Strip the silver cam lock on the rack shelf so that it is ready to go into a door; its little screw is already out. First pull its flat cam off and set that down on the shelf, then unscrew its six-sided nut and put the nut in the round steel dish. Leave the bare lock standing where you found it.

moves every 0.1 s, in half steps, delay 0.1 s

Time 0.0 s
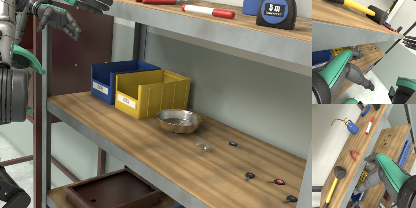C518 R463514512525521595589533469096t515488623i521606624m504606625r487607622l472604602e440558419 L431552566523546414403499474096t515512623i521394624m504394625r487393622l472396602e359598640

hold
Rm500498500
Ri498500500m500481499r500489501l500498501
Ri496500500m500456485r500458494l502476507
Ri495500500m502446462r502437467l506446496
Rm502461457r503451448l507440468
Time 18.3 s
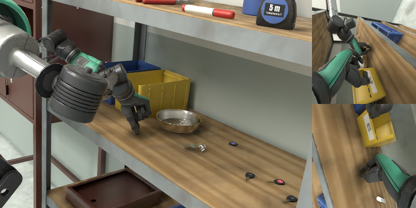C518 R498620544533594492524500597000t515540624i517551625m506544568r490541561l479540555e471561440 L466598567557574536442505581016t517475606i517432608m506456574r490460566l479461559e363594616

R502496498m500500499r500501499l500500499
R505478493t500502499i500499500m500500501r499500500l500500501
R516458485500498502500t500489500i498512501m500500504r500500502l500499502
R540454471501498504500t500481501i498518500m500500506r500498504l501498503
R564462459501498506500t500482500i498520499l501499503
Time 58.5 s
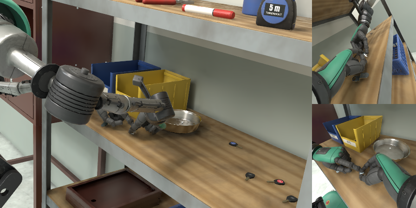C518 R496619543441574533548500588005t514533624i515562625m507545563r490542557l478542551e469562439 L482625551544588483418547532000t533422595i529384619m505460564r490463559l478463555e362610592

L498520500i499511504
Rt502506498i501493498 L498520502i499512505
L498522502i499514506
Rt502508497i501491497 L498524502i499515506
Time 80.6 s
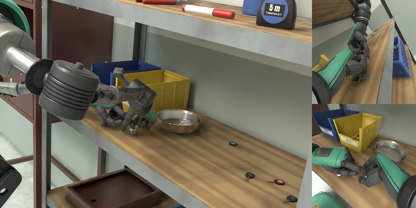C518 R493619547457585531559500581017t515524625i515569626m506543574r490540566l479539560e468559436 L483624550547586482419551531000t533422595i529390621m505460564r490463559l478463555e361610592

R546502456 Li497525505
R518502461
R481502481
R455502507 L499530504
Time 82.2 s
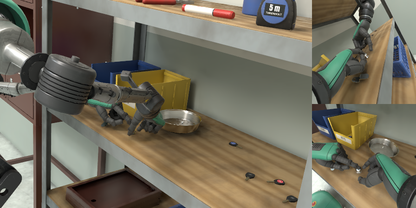C518 R496619540457585531559500581017t515524625i515570626m506543574r490540566l479539560e466555433 L482624550547586482419551531000t533422595i529391622m505460564r490463559l478463555e361610592

R488504540
R524500523
R551500492
R560502468 Li497524505
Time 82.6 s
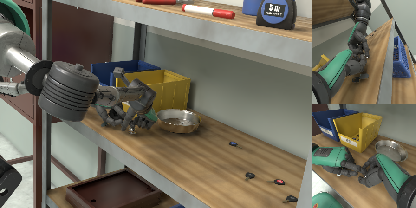C518 R493619547457585531559500581017t515524625i515569626m506543574r490540566l479539560e468560436 L483624550547586482419551531000t533422595i529391622m505460564r490463559l478463555e361610592

R546502456
R518502459 Li497524504
R479502481
R455500507
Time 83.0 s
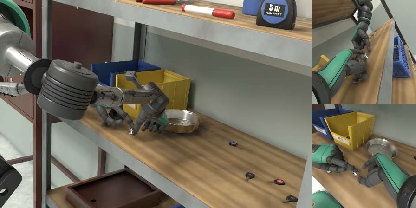C518 R500619539457585531559500581017t515524625i515569626m506543574r490540566l479539560e467557434 L483624550547586482419551531000t533422595i529391622m505460564r490463559l478463555e361610592

R449502534
R461502547
R488504540
R524500523
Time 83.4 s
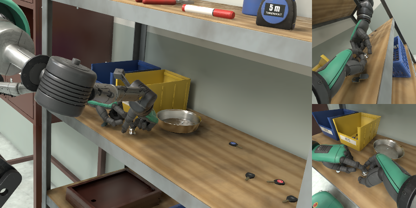C518 R491619544457585531559500581018t515524625i515570626m506543574r490540566l479539560e467557434 L483624550547586482419550531000t533422595i528391621m505460564r490463559l478463555e362610592

R551500492
R558500469
R544502457 Li498525505
R518502461
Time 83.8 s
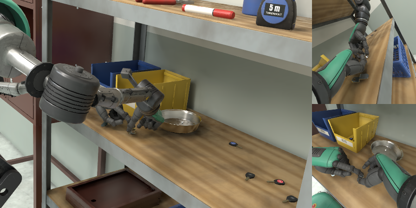C518 R498618544457585531559500581019t516522625i515569626m506543574r490540566l479539560e467560436 L483624550547586482419550531000t533422595i528391621m505460564r490463559l478463555e362610592

R481502483
R455500507 Li497525506
R446502533
R461502545 Li497524506
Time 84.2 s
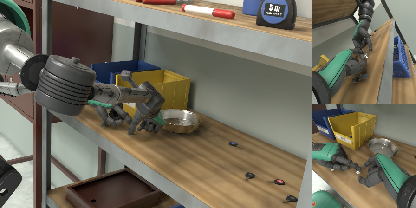C518 R496618540457585531559500581017t515524625i515569626m506543574r490540566l479539560e466555433 L483624550547586482419550531000t533422595i529391621m505460564r490463559l478463555e361610592

R488504540
R526502522
R551500492
R560502468
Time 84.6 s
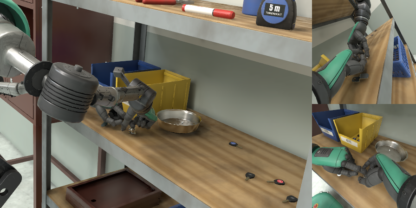C518 R493618547457585531559500581017t515524625i515569626m506543574r490540566l479539560e467561436 L482624550547586482419551531000t533422595i529390621m505460564r490463559l478463555e361610592

R546502456
R518502459
R481500481
R453502508 Li497524505
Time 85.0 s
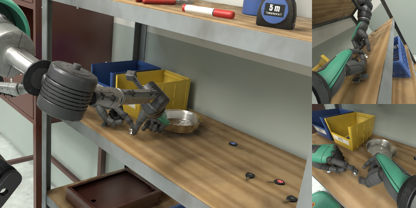C518 R501618540457585531559500581017t515524625i515569626m506543574r490540566l479539560e466558434 L483624550547586482419551531000t533422595i529390622m505460564r490463559l478463555e361610592

R448504532
R461502545
R488504540e511528520
R524500523
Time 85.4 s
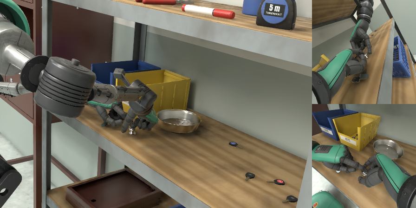C518 R491618544457585531559500581018t515524625i515571626m506543574r490540566l479539560e466557434 L483624550547586482419551531000t533422595i529390622m505460564r490463559l478463555e361610592

R552500494
R560502468
R546502456 Li498524504
R522502458
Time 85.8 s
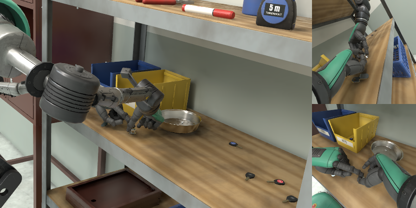C518 R498618544457585531559500581019t516522625i515569626m506543574r490540566l479539560e468560436 L482624550547586482419551531000t533422595i528390622m505460564r490463559l478463555e361610592

R506500475
Li498524505
hold
Li497525505
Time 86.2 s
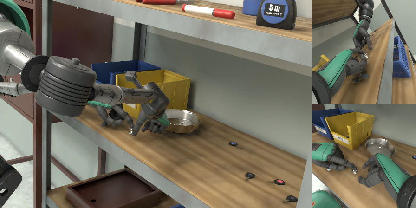C518 R501618538457585531559500581017t515524625i515569626m506543574r490540566l479539560e466556433 L483624550547586482419550531000t533422595i529391621m505460564r490463559l478463555e362610592

R498502502
R477502508
R454502517
R449502534
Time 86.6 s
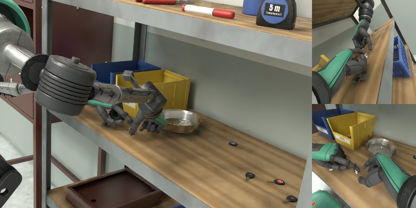C518 R498618539457585531559500581017t515524625i515569626m506543574r490540566l479539560e466556433 L483624550547586482419550531000t533422595i529391621m505460564r490463559l478463555e362610592

R461502545
R488504540500498500500
R524502523 Li497526506
R551500492
